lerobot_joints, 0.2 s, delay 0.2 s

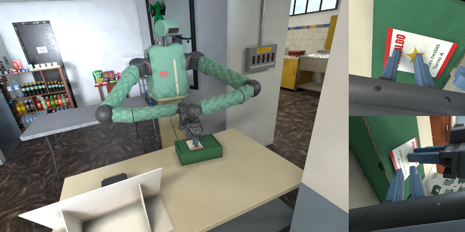R joints 68 29 -101 126 2 -93 8, 653 35 111, 86 6 -50, 50 3 87, 12. L joints 70 32 -83 102 72 -90 -17, 742 42 87, 1 0 -100, -100 -5 -1, 27. Torso joints 844. Base. Camera 1653 -169 676, -91 10 -39, 15 98 -10
{"right_j1.pos": 67.8, "right_j2.pos": 28.8, "right_j3.pos": -100.8, "right_j4.pos": 126.2, "right_j5.pos": 1.7, "right_j6.pos": -93.4, "right_j7.pos": 7.7, "right_grip.pos": 11, "left_j1.pos": 69.8, "left_j2.pos": 31.7, "left_j3.pos": -82.8, "left_j4.pos": 102.2, "left_j5.pos": 71.6, "left_j6.pos": -89.9, "left_j7.pos": -17.5, "left_grip.pos": 24, "t1.pos": 843.7, "forward.pos": 0.0, "left.pos": 0.0, "turn_left.pos": 0.0}

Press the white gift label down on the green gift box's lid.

{"right_j1.pos": 69.9, "right_j2.pos": 36.9, "right_j3.pos": -99.2, "right_j4.pos": 134.3, "right_j5.pos": 9.6, "right_j6.pos": -92.8, "right_j7.pos": 6.0, "right_grip.pos": 26, "left_j1.pos": 70.3, "left_j2.pos": 32.6, "left_j3.pos": -82.3, "left_j4.pos": 105.1, "left_j5.pos": 72.7, "left_j6.pos": -91.1, "left_j7.pos": -15.7, "left_grip.pos": 25, "t1.pos": 843.7, "forward.pos": 0.1, "left.pos": 0.0, "turn_left.pos": 0.0}
